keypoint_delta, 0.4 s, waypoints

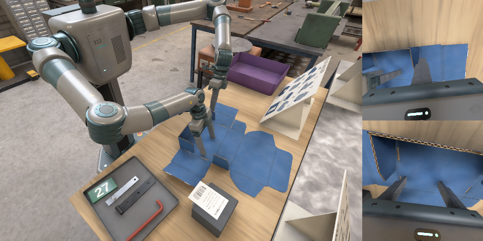R 122 676 531, 29 94 -16, 49 0 87, 100. L 160 627 730, -11 97 -22, 48 24 84, 0. Base. Camera 694, 0 70 71, 100 1 0

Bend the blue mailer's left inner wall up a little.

R501519500496502498501501506 L539470514544504579504509509 B500500500
